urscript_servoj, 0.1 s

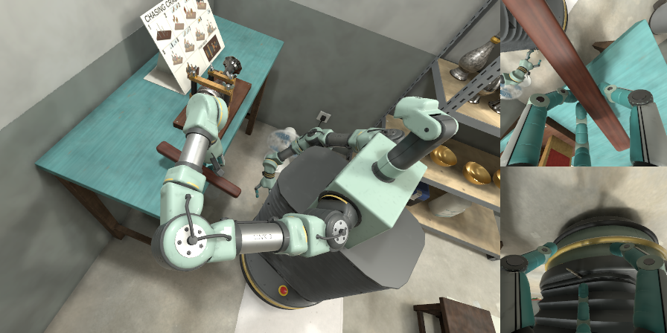R joints 44 17 -110 54 -92 54 -11, 308 -106 261, -38 27 -88, -86 -46 23, 90, tips 0 -53 147, 45 26 147, -46 26 147. L joints 125 58 -104 114 -108 120 116, 408 303 883, 0 0 -100, -22 98 0, 27, tips 0 33 147, 11 -11 142, -11 -11 143. Torso joints 130. Base. Camera 117 571 1522, 27 -50 -83, -71 -68 18
servoj([0.7701, 0.3047, -1.9189, 0.9416, -1.5978, 0.9469, -0.1993]) # right
rq_move(94) # right
set_thumb([0.000, -0.053, 0.147]) # right
set_index([0.045, 0.026, 0.147]) # right
set_middle([-0.046, 0.026, 0.147]) # right
servoj([2.1804, 1.0095, -1.8157, 1.9815, -1.8855, 2.0972, 2.0310]) # left
rq_move(207) # left
set_thumb([0.000, 0.033, 0.147]) # left
set_index([0.011, -0.011, 0.142]) # left
set_middle([-0.011, -0.011, 0.143]) # left
set_torso([0.130])
set_base([0.000, 0.000, 0.0000])

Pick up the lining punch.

servoj([0.7719, 0.3088, -1.9199, 0.9493, -1.5983, 0.9481, -0.1956]) # right
set_index([0.046, 0.026, 0.147]) # right
set_middle([-0.046, 0.027, 0.147]) # right
servoj([2.1823, 1.0092, -1.8156, 1.9822, -1.8865, 2.0986, 2.0311]) # left
rq_move(234) # left
set_thumb([0.000, 0.002, 0.132]) # left
set_index([0.015, 0.007, 0.138]) # left
set_middle([-0.013, 0.009, 0.138]) # left
set_base([0.000, 0.000, -0.0001])
